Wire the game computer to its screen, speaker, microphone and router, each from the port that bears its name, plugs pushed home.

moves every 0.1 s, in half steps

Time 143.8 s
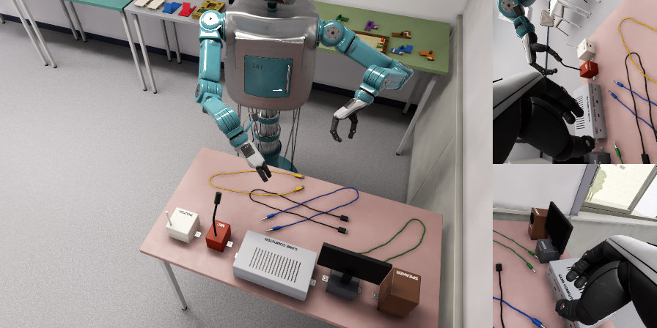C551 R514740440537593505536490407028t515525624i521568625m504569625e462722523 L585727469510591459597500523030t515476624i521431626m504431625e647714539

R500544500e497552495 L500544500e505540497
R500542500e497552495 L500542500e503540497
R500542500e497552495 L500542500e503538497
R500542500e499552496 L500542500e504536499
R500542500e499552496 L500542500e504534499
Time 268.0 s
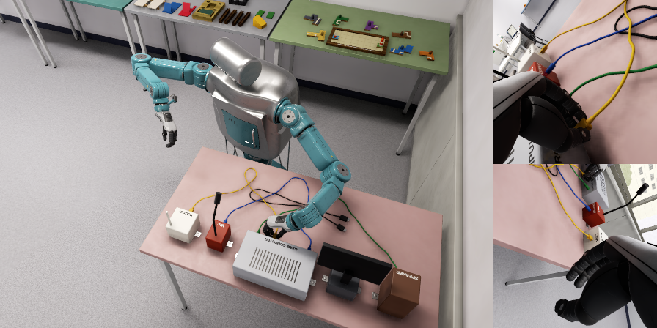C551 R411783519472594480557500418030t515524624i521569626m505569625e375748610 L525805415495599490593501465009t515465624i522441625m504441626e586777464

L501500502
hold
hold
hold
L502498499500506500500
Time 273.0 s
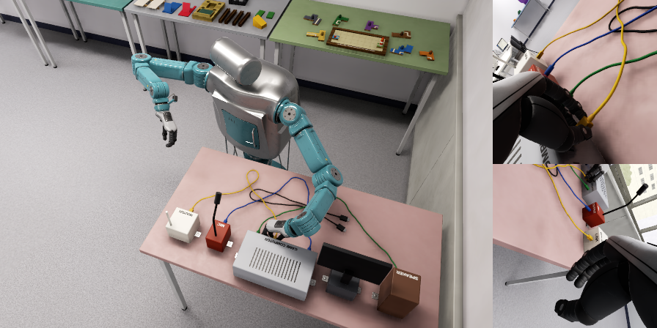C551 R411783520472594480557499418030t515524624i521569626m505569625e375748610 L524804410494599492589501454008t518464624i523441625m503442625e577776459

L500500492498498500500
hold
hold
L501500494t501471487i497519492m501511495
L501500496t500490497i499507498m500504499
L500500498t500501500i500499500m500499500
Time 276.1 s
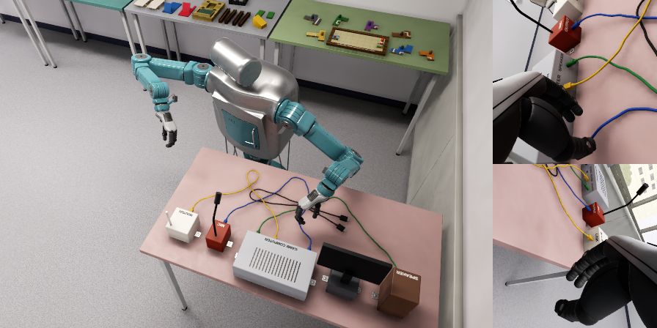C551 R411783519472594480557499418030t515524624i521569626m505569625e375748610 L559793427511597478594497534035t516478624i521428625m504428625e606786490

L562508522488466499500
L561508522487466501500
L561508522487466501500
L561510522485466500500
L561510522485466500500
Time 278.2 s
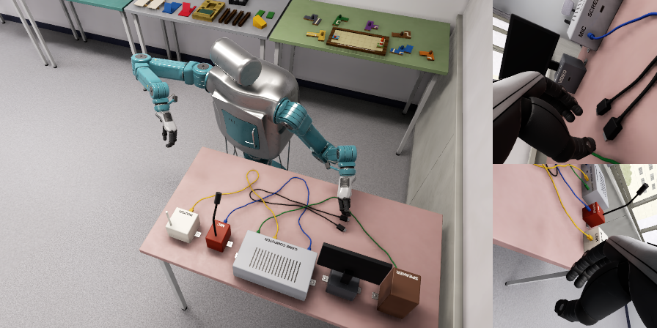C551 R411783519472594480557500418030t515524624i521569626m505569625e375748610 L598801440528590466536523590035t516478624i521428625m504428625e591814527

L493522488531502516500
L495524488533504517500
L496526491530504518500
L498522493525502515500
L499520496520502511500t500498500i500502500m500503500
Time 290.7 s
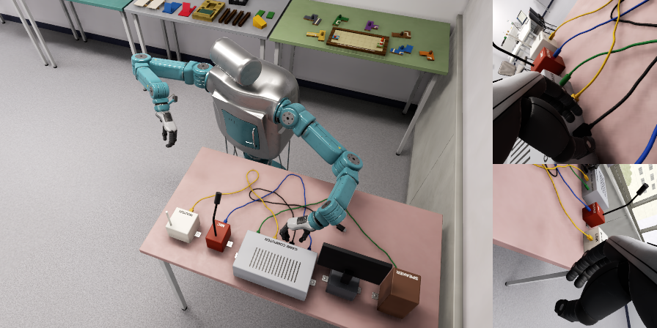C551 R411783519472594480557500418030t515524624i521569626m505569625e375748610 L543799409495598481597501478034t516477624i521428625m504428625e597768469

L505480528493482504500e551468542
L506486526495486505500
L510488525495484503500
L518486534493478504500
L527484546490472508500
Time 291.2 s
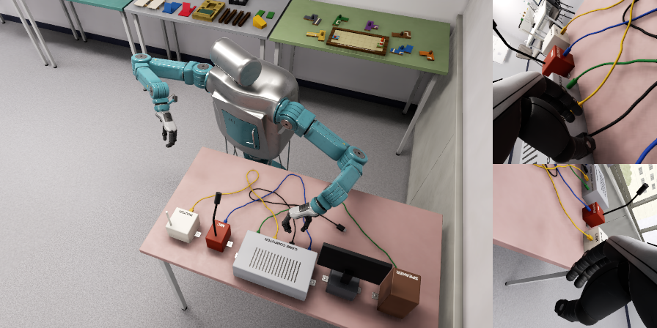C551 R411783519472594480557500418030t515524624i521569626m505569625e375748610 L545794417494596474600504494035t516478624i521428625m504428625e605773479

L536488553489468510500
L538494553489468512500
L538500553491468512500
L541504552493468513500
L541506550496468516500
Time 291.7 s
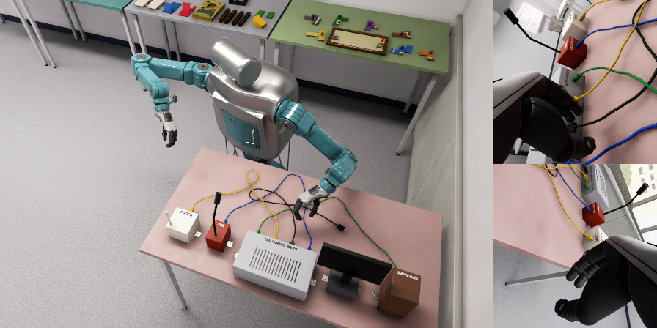C551 R411783519472594480557500418030t515524624i521569626m505569625e375748610 L556794431493593463596516523035t516478624i521428625m504428625e604795499

L543510548496468517500
L544512544497468518500
L547514543501468519500
L548516539503468519500
L548518537501468519500
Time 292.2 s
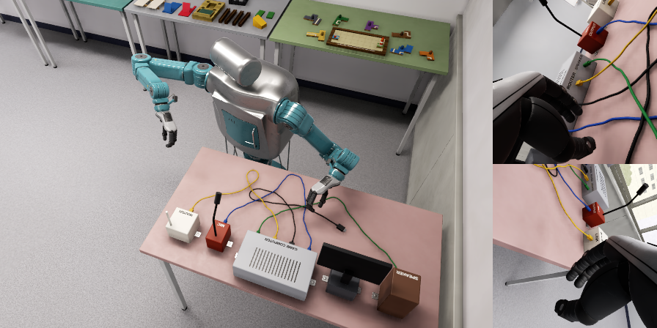C551 R411783519472594480557500418030t515524624i521569626m505569625e375748610 L568797442489591460580532550035t516478624i521428625m504428625e597809520

L544516532501466519500
L539514526501466519500
L530512518502470517500
L522508512503476513500
L511504507502486507500
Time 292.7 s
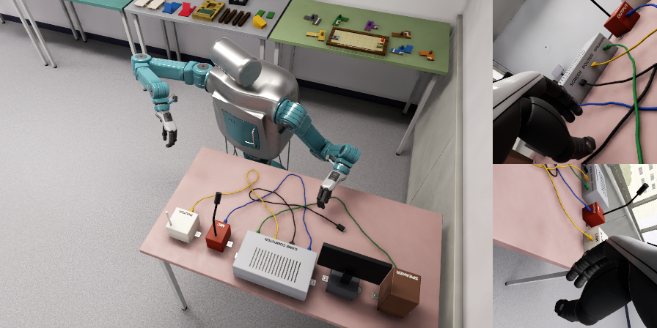C551 R411783519472594480557500418030t515524624i521569626m505569625e375748610 L576800448486589457559542569035t516478624i521428625m504428625e588815533

L503502503501494502500
hold
hold
B500502500
B500511498
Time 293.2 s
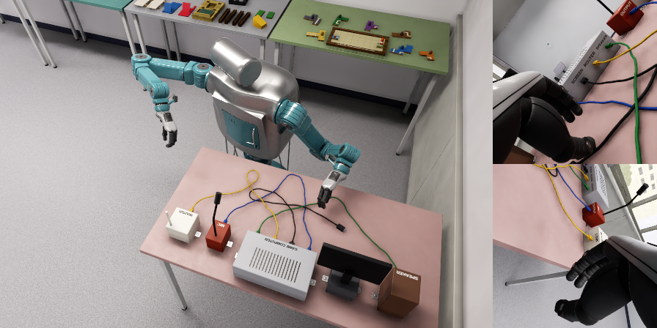C551 R411783519472594480557499418030t515524624i521569626m505569625e375748610 L576800448486589457558542570035t516478624i521428625m504428625e588815534

B500527496
B500542494
B500550493
B501550493
B501544494
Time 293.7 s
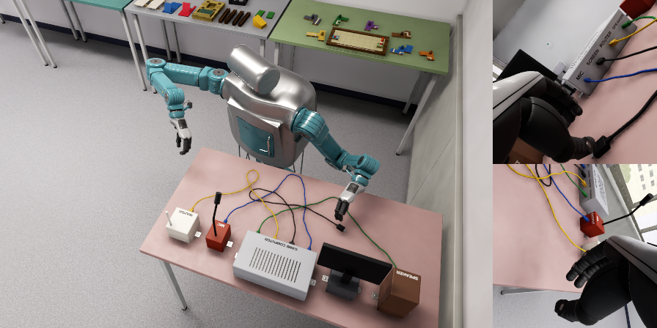C551 R429783507472594481555500416030t515524624i521569626m505569625e393748600 L593800432485590458559542569035t516478624i521428625m504428625e604815519

B500531495
B500514497
hold
hold
hold
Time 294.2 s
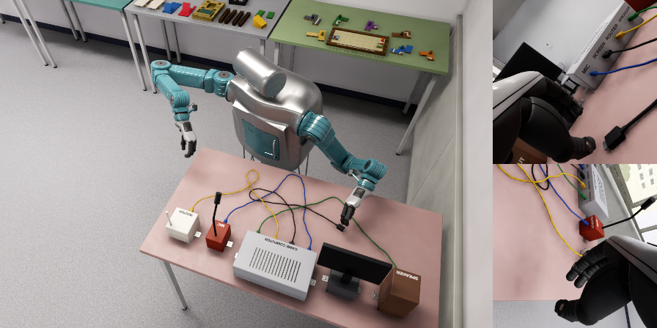C551 R433783505472594481554500416030t515524624i521569626m505569625e400748596 L596800428485590458560542568035t516478624i521428625m504428625e610815513

hold
hold
L494504500508500494500
L488510499518500488500
L482516497525500484500
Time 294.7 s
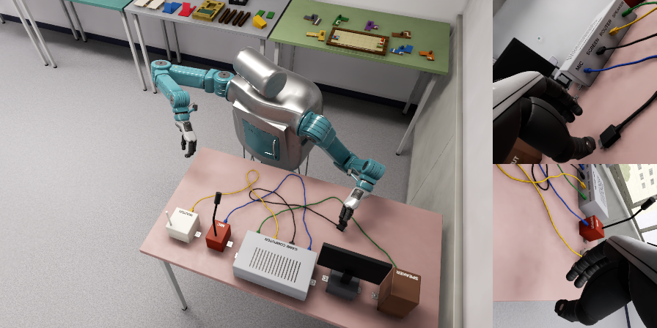C551 R433783505472594481554500416030t515524624i521569626m505569625e400748596 L595802428490593466562533571035t516478624i521428625m504428625e613813512

L481520495527500482500
L483524496528498480500
L486526497528500480500
L490524498525500482500
L494522499520500487500t499498500i500502500m500502500
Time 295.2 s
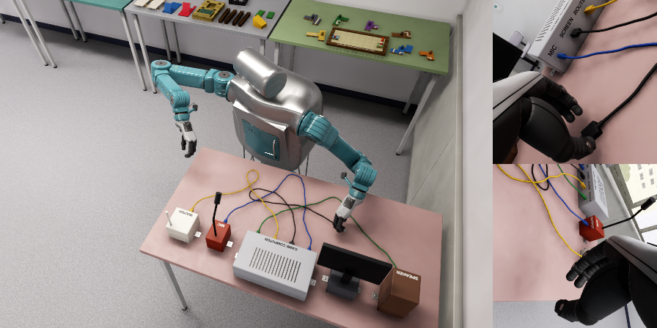C551 R433783505472594481554500416030t515524624i521569626m505569625e400748596 L592808428507599489565504576035t516478624i521428625m504428625e623806503

L498522500510500492500i500501500m499500500
L500522500t500493499i500504499m500502500
L500520500t500497500i500504500m500504500
L500518500i500502500m500501500
L500512500t500493499i500505499m500502499
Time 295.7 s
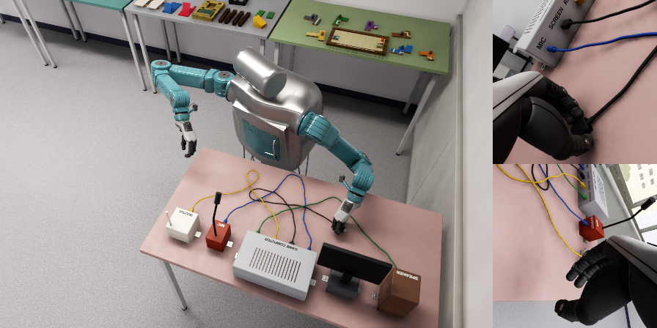C551 R433783505472594481554500416030t515524624i521569626m505569625e400748596 L591813428509599492565501576026t516473624i521433625m504431625e623805504

L500506500502500500500t500502500i500499500m500499500
Lt500496499i500503500m500502500
Lt501492498i500506499m500504500
Lt501487497i500509498m500505499
Lt501489497m500505499
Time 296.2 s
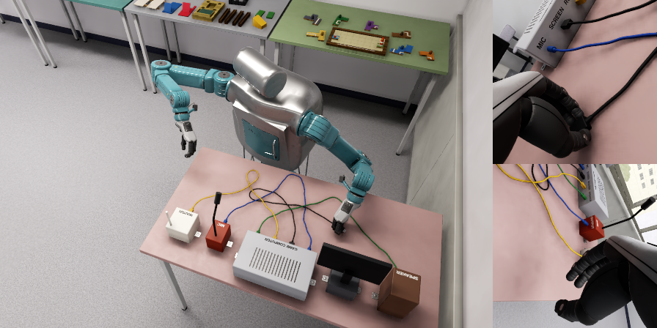C551 R433783505472594481554500416030t515524624i521569626m505569625e400748596 L591813428508599492565500576017t516466622i521435624m504434624e623805504

Li500509498m500505499
Lt500491498
L502498500t500490497i500509498
L500490500i500509498
L497478495501508504500t501488497i500509498m500505499
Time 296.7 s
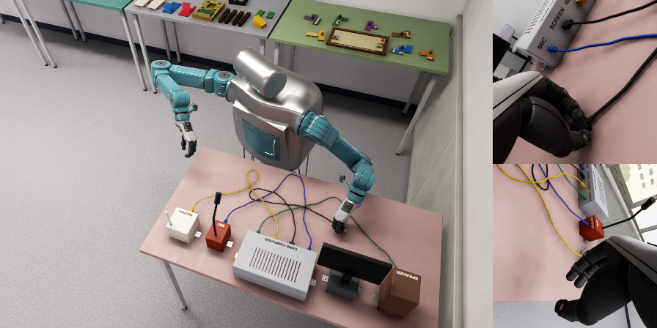C551 R433783505472594481554500416030t515524624i521569626m505569625e400748596 L591812428508599493565500576016t516467623i521437625m504435625e623805503

L494468490503518511500t500493498i500506499m500503499
L492464482504526517500
L490462475505530522500t501492498
L487464470502532523500
L484468465502532523500t501489497i499507498m500504499
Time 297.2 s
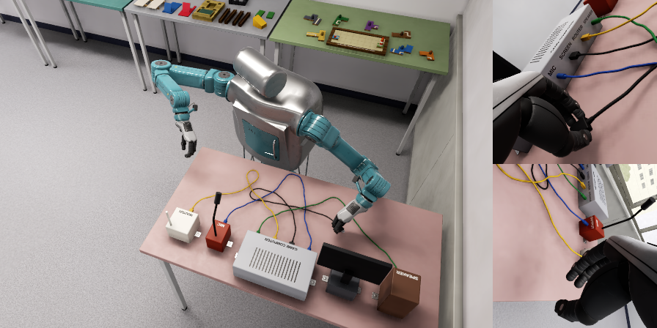C551 R433783505472594481554500416030t515524624i521569626m505569625e400748596 L588802422489599496581511557016t516468623i521437625m504436625e626801492

L483474463500532525500t501488496i499508497
L483476461498532524500t501487496i499509497
L483478461495530519500t501486496i500510497m501505498
L482480458495530513500
L482484456492530508500
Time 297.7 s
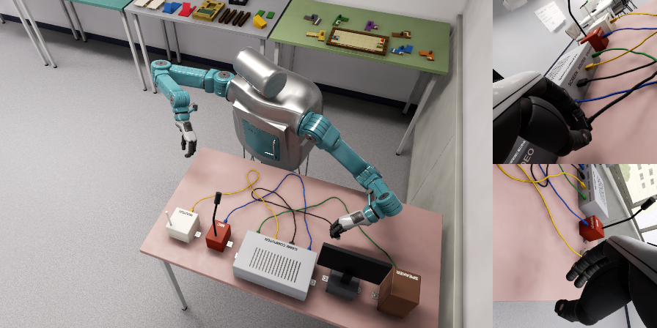C551 R433783505472594481554500416030t515524624i521569626m505569625e400748596 L583796412471596500591527531016t516467623i521437625m505436625e625795477

L485484455489530503500
L489486454488530499500
L493486455487530495500
L503488455486530488500
L513488458486530484500
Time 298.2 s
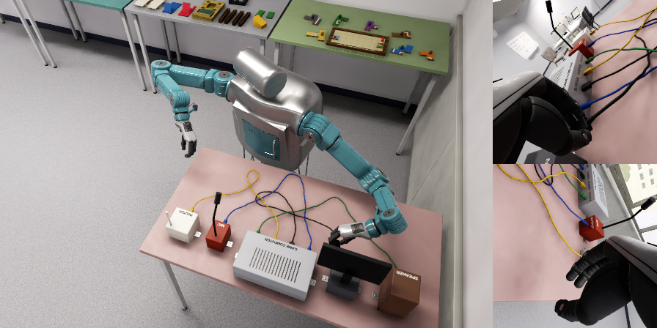C551 R433783505472594481554500416030t515524624i521569626m505569625e400748596 L581793399476597497597524501016t516467624i521437625m505436625e624782462

L527492468486530482500
L538496481487532480500
L537498491487532478500
L532500498489532479500t501491497i499506498m500503499
L522500502492526482500
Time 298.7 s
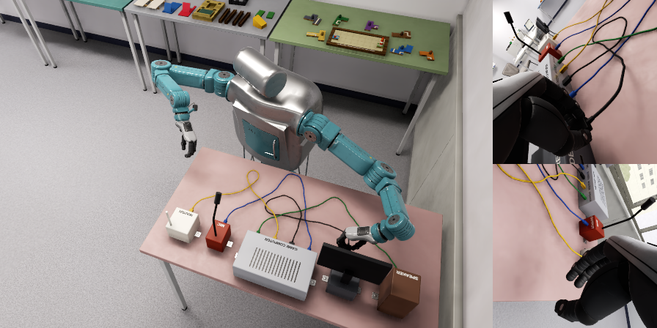C551 R433783505472594481554500416030t515524624i521569626m505569625e400748596 L591792396492599491596505471016t516467624i521437625m505436625e625767456

L516500504493520486500
L508500502496512491500
hold
L500500500
hold
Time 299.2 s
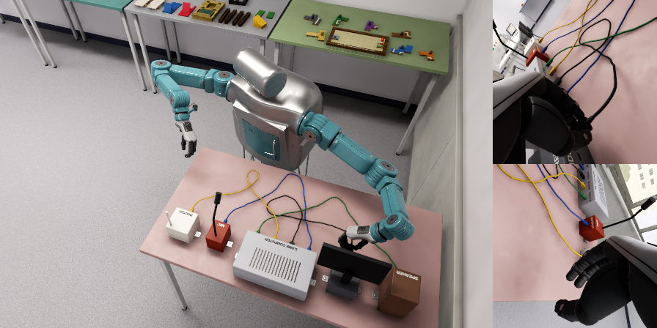C551 R433783505472594481554500416030t515524624i521569626m505569625e400748596 L592792396496599489593499464016t516467623i521437625m505436625e625764455

hold
L499512496502500500500
L498524491
L498534485
L497542481502502500500
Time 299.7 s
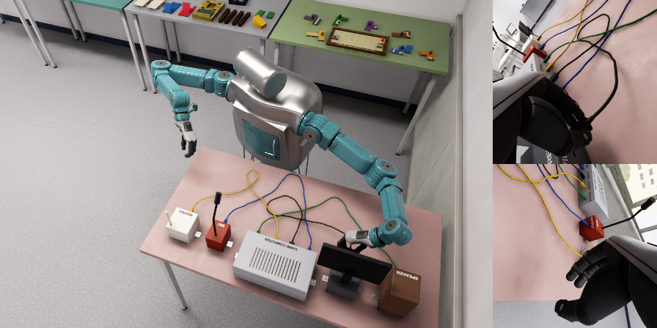C551 R433783505472594481554500416030t515524624i521569626m505569625e400748596 L592798394496599490593500464016t516467623i521437625m505436625e624763454

L497540479
L497532479t500490497i500507498
L496524483502500500500t500491497
L493514486
L494504490
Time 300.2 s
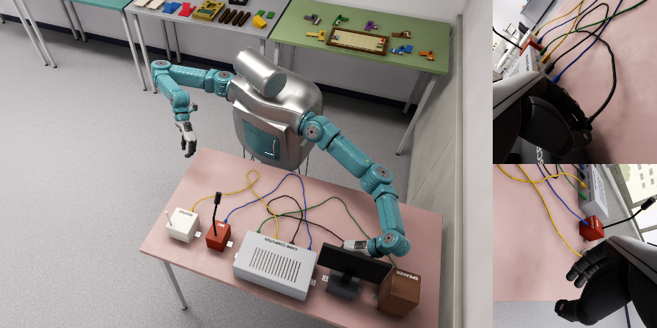C551 R433783505472594481554500416030t515524624i521569626m505569625e400748596 L591804389495600492593501463016t516467623i521437625m505436625e619765450

L496500493
L498500493
L498500493
L498500493
L498500493
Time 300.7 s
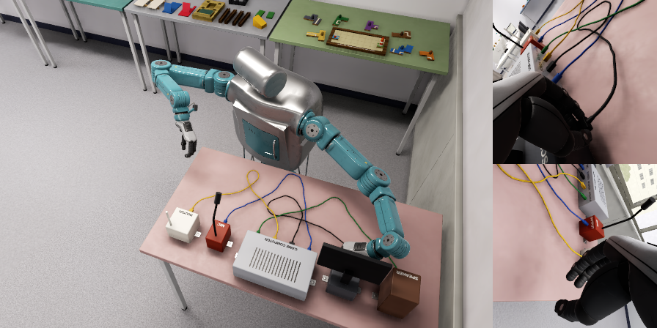C551 R433783505472594481554500416030t515524624i521569626m505569625e400748596 L590804387496600492593501463016t517467623i521437625m505436625e617766448

Lt500490497
Lt500488497i500508498m500504499
Lt500486496i499510497
Lm500505499
L499500498t500482494i499513496m500506498
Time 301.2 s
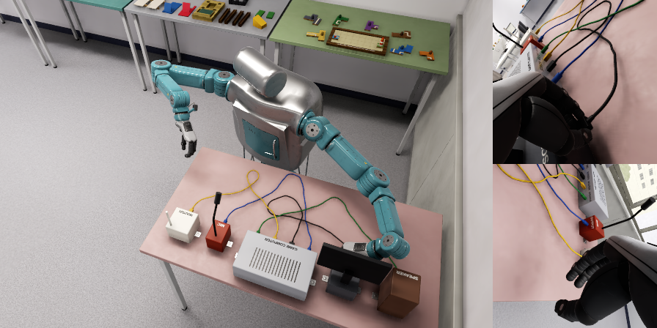C551 R433783505472594481554500416030t515524624i521569626m505569625e400748596 L590804387496600492593501463015t517467623i521436625m505436625e616766447

L496500491498498500500t502471487i499521492m500510496
L494502484t502466483i499525490m500512495
L496504483497512497500t502466483i499526489m500513495
L501504482495522497500
L498500485500504502500i500527488
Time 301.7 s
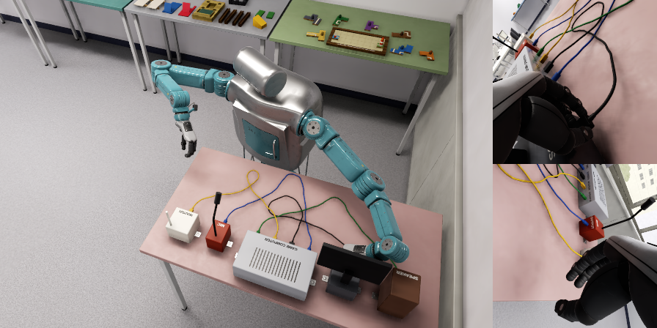C551 R433783505472594481554499416030t515524624i521569626m505569625e400748596 L590804385496600491590499456014t520465623i527437625m505437625e611767444

L494500490502484507500i494526489
L496502491500496502500
L497502489495514495500
L494504490497502497500
L494502492498482501500
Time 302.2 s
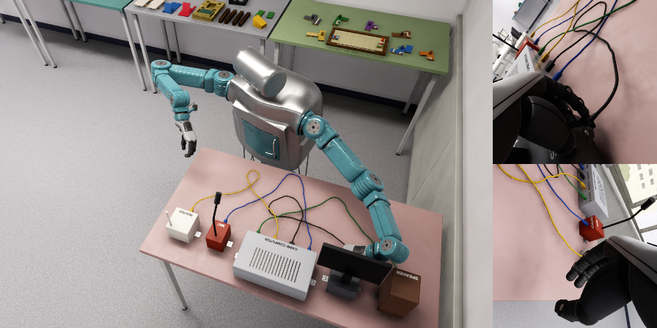C551 R433783505472594481554499416030t515524624i521569626m505569625e400748596 L589804385497600491591500459014t520466624i528438625m506437625e610767443

L498502491499490504500t500466483i491523490m499513494
L500502492500508502500
L498502491498510501500
Li502526489
hold
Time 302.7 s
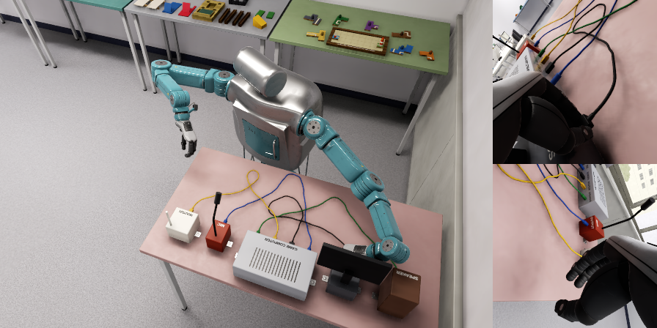C551 R433783505472594481554499416030t515524624i521569626m505569625e400748596 L590804385495600492590501457013t520465623i517437625m504437625e610767443

hold
L498502493t500474489i502520493m500510496
L499500496t500491497i501507498m500504499
L499500498t500501500i499500500m500499500
Lt500501500i499499500m500499500
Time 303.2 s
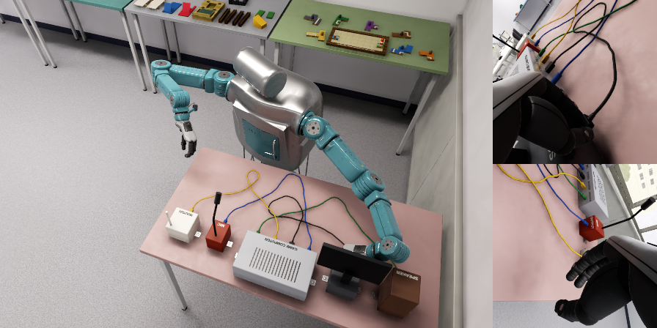C551 R433783505472594481554500416030t515524624i521569626m505569625e400748596 L590804385495600491590500457017t520467624i518435626m504436625e611767443

Lt500501500i499498500m500498500
Li499500500m500499500
L500496500t500503500i499497500m499496500
L501490502t498506500m499495500
L506474510498500501500t497511500i501492499m499489499
L511458515t497515500i502488499m500483499
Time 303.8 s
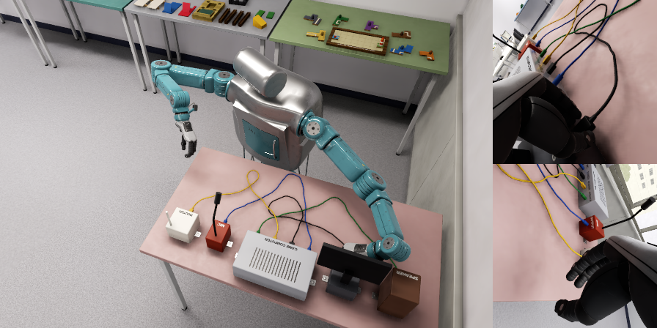C551 R433783505472594481554500416030t515524624i521569626m505569625e400748596 L590802386495599490590500457028t519473624i517430625m504430625e613766445

L521452524496500501500t497511501i503491500m500489500
L529450530495500503500i503496500m500497500e556448539
L532450535495500503500e564406547
L528456534t499501500i501500500m500502500e547364549
L527464534498502501500e527370546
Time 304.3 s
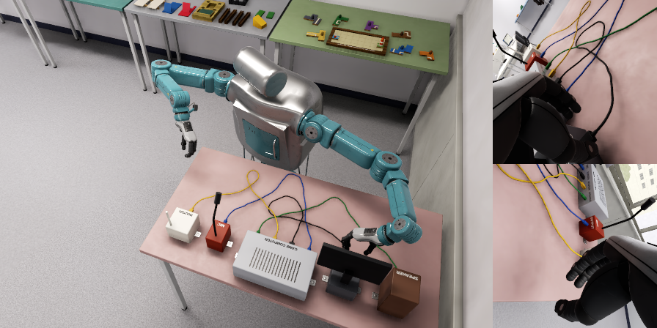C551 R434783505472594481554500416030t515524624i521569626m505569625e400748596 L597789393494599487590500457048t516484625i521422625m504421625e626747455

L535470534495500503500e522416545
L537474532
L535476532497498503500
L528482528
L516492517
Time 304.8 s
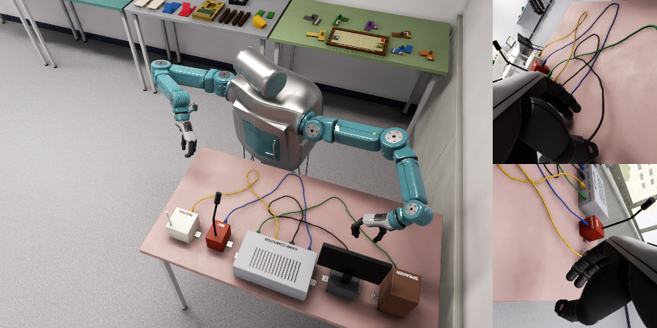C551 R433783505472594481554499416030t515524624i521569626m505569625e400748596 L605782402492598483591500458048t515485624i521422625m504421625e630731465

L505498503500500500500
hold
L500500500
hold
hold
